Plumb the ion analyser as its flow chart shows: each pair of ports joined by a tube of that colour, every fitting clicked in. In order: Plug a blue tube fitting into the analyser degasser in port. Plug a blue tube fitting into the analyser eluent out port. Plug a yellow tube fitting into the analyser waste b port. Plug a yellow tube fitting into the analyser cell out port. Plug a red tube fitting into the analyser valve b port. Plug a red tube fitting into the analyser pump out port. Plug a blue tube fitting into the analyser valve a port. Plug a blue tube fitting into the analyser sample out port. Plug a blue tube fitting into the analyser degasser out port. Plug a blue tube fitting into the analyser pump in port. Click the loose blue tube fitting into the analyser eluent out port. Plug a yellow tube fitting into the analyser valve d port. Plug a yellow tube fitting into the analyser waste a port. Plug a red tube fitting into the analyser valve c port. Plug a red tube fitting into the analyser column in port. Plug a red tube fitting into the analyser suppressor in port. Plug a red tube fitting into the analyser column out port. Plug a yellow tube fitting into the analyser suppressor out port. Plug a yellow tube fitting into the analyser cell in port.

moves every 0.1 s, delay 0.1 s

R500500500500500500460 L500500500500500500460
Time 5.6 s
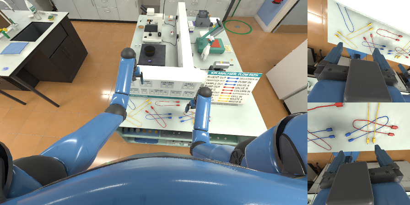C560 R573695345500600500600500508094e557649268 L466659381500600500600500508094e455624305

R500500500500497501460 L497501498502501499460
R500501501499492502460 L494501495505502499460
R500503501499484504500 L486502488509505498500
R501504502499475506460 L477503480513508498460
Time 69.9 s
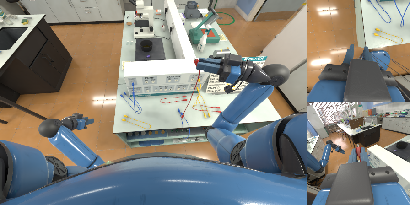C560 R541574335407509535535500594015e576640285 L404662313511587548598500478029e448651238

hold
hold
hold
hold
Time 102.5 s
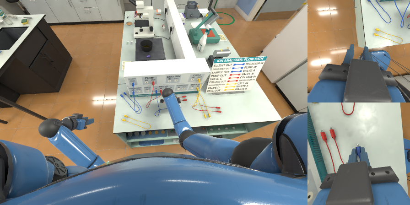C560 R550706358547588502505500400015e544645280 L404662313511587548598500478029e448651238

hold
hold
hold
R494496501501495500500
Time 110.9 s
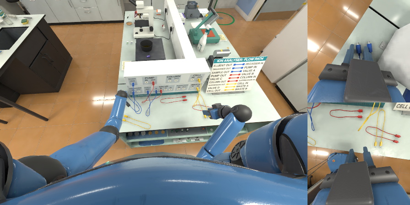C560 R582662328482587546593500537029e550651246 L428714391472580553588500547029e445640285

L500500500500501500470
L500500500
hold
hold
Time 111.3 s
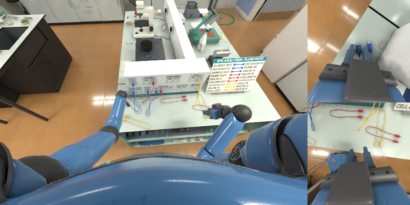C560 R582662328482587546593500537029e550651246 L428714391472580553589500546025e445640285

hold
hold
L500491500
L500476500
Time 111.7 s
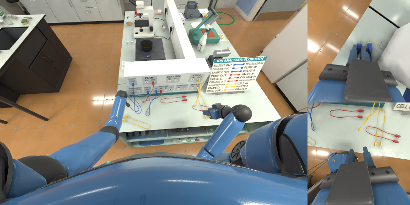C560 R582662328482587546593500537029e550651246 L428713391472580553589500546014e445640284

L500475500
L500487499
hold
hold
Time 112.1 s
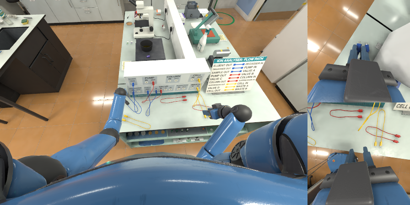C560 R582662328482587546593500537029e550651246 L428706391472580553589500546014e445642282

hold
hold
L500490498503499501500
L500479496506499501500
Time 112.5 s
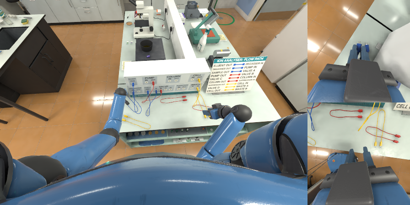C560 R582662328482587546593500537029e550651246 L428705391472580554589500546014e445642281

L501462492510499502500
L503447490514499504500
L505438490515500507500
L506435490514501509500
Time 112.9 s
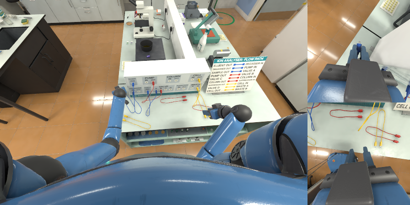C560 R582662328482587546593500537029e550651246 L429687388468568566588496547014e446646271

L507434491514500509500
L508433492513500509500
L508433492513500510500
L508434491513499510500
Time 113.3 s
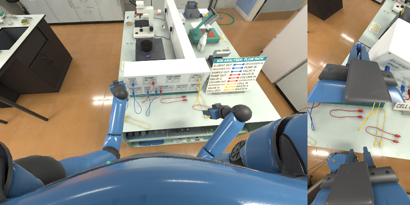C560 R582662328482587546593500537029e550651246 L432654383460546579589499546014e447649260

L508433490513499508500
L507433489512498507500
L506434487511498506500
L505438486510498505500
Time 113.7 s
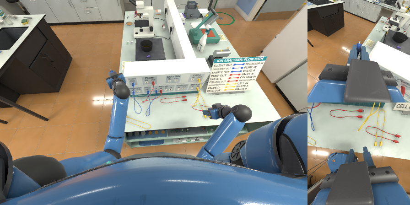C560 R582662328482587546593500537029e550651246 L435624378454527585588501548014e449649260

L503454489507498503500
L500468493504497502500
L500461493503496502500
L501450493502497502500
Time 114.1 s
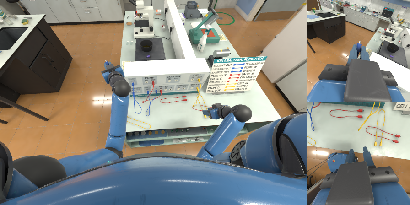C560 R582662328482587546593500537029e550651246 L436608374450519585586500551014e450648263

L502458496498504498500
L503476500493513494500
L503494499491521493500
L504505496492525494500
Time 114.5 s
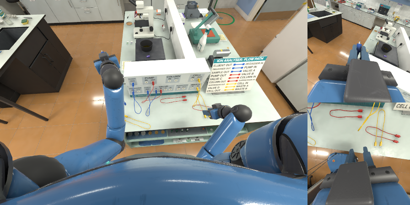C560 R581662328482587546593500537029e550651246 L437593372461526589591499540014e452644275

R499499499 L506507490494527495500
L507505485495527495500
L508503480497527496500
L508502475499527497500
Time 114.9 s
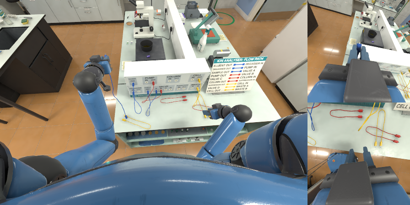C560 R582662328482587546593500537029e550651246 L440596368501535594600493502014e444645274

L508500469501527497500
L509499465502528497500
L510497462504529496500
L512496461505529495500
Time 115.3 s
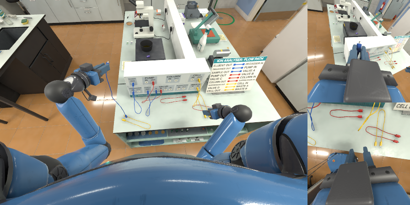C560 R582662328482587546593500537029e550651246 L444596353540532586591491461014e435647268

L513494462506530495500
L513492464508532495500
L512489463512533494500
L512486462514533494500
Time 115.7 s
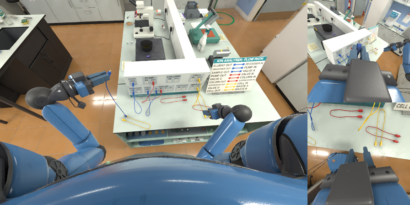C560 R582662328482587546593500537029e550651246 L450592337577520561563493423014e430647264

L522484464513528496500
L535485469511523498500
L547491477506516501500
L555496484501510503500
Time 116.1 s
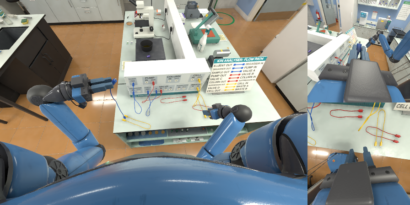C560 R582662328482587546593500537029e551651246 L462586322595508529529507404014e430647265

L560499489498506504500
L561502493497503505500
L563503500497502505500
L564503508496501505500
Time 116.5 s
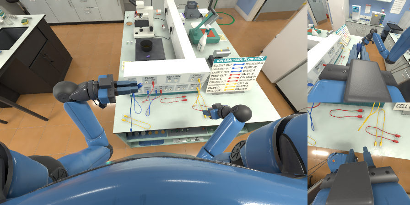C560 R582662328482587546593500537029e550651246 L488586317597515520520507402014e438647267

L564503516496499505500
L563503522496498506500
L561504525496497506500
L559504527496494507500
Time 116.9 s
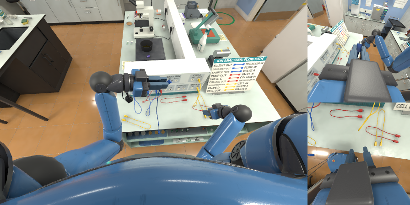C560 R582662328482587546593500537029e550651246 L516588324595524519519503402014e450645275

L552503528495489508500
L542502528495486508500
L523501518497490506500
L507500507
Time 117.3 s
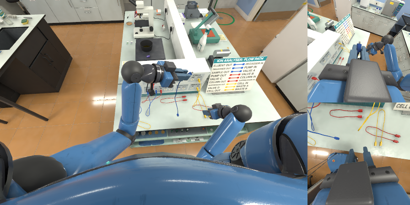C560 R582662328482587546593500537029e550651246 L536589336588536530532500405014e465638283

hold
hold
hold
hold
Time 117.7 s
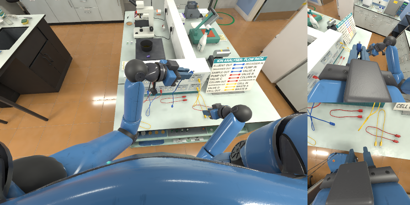C560 R582662328482587546593500537029e550651246 L537589337587537532534500406014e468637284

L506500518498490504500
L510500535496481508500
L509500538495478509500
L506501536495478508500
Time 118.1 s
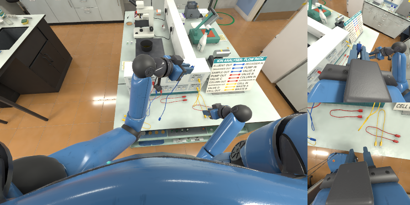C560 R582662328482587546593500537029e550651246 L540589348575547547554499416014e475632288

L503503532496480506500
L501508529497483505500
L499523523499488504500
L497538516500492502500
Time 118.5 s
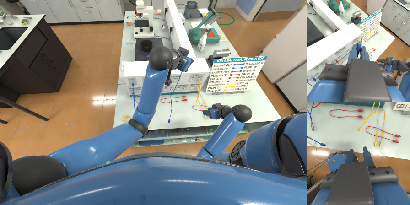C560 R582662328482587546593500537029e550651246 L541592360559554560572500430014e481628290

L495549509501497500500
L493551504500501499500
L491542503499500500500
L488531505498497501500
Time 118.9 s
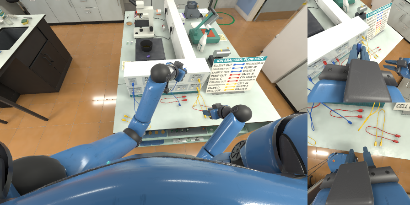C560 R582662328482587546593500537029e550651246 L538613364556555562574500433014e474636281

L479537508497491504500
L468549510495485506500
L460554509495482508500
L457553508496482509500
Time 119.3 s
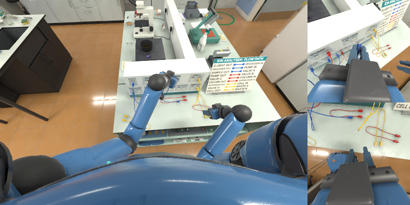C560 R582662328482587546593500537029e550651246 L525635368539563568586503448014e466643273

L456552506496482510500
L455551504496482510500
L454550503497483511500
L454549503497483511500
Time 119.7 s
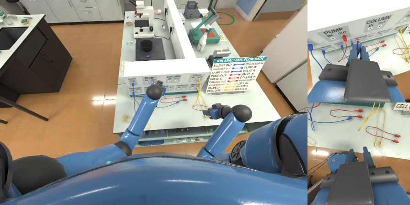C560 R582662328482587546593500537029e550651246 L508655370514570571594513469014e462646267

L454549503497483512500
L453549503497484512500
L453548505497485512500
L455546508497486512500
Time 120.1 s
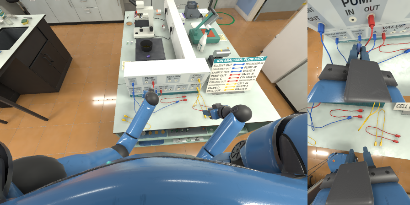C560 R582662328482587546593500537029e550651246 L487677371483573567595529492014e458647263

L461540514497488511500
L469532518497490509500
L481519517498494505500
L490508514499497502500
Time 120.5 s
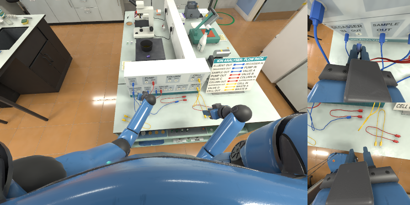C560 R582662328482587546593500537029e550651246 L471694378461571559590543507014e460645272

L496502508
hold
hold
hold
